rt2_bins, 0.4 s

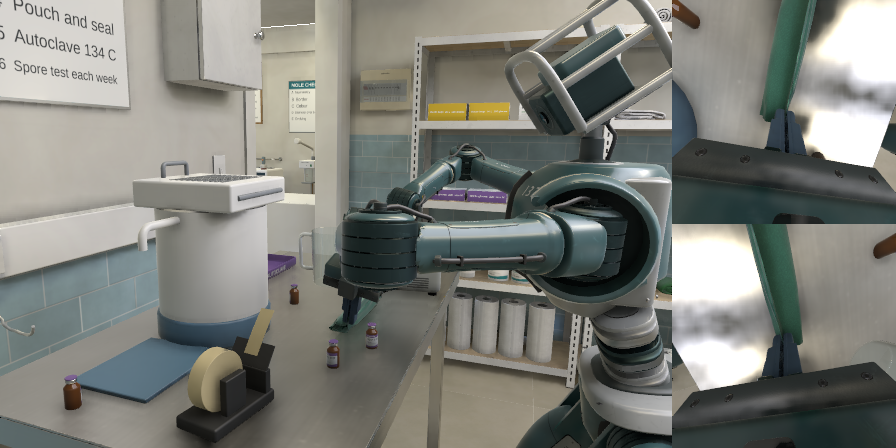R 438 -105 33, 22 17 -96, 98 -1 22, 2. L 436 95 34, 21 -31 -93, -98 0 -22, 2. Base. Camera 126 971 379, 36 -92 -17, -93 -36 1

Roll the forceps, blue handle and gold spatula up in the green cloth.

0 124 128 154 129 164 130 246 123 128 154 128 162 128 247 128 128 128
